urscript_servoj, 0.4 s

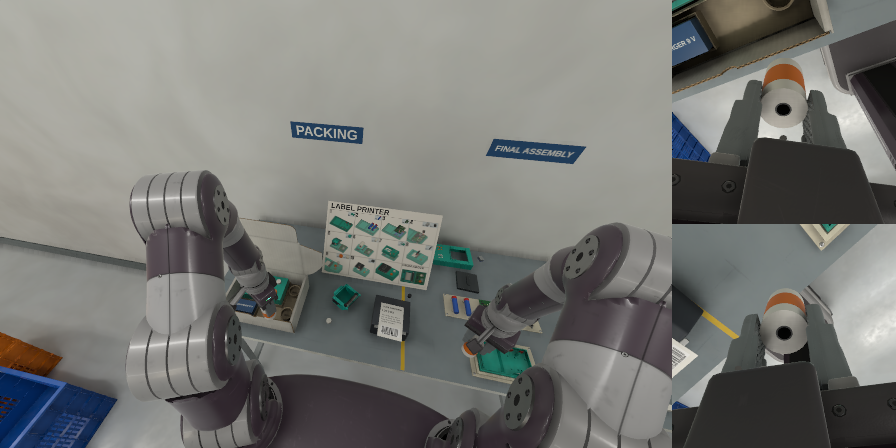R joints 22 10 35 117 -4 16 15, 326 -302 188, 3 -3 -100, -55 -83 1, 35. L joints 20 11 31 122 2 16 -54, 316 279 190, 1 -1 -100, -54 -84 0, 35. Torso joints 790. Base. Camera 21 16 868, 69 13 -71, 19 -98 0
servoj([0.3887, 0.1683, 0.6101, 2.0507, -0.0701, 0.2724, 0.2646]) # right
rq_move(160) # right
servoj([0.3495, 0.1855, 0.5451, 2.1304, 0.0384, 0.2764, -0.9511]) # left
rq_move(160) # left
set_torso([0.790])
set_base([0.000, 0.000, 0.0000])

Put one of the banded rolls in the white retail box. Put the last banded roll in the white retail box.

servoj([0.0873, 0.1176, 0.6206, 2.1268, -0.0200, 0.2731, 0.2598]) # right
rq_move(167) # right
servoj([0.3475, 0.1850, 0.5441, 2.1305, 0.0226, 0.2766, -0.9303]) # left
rq_move(167) # left
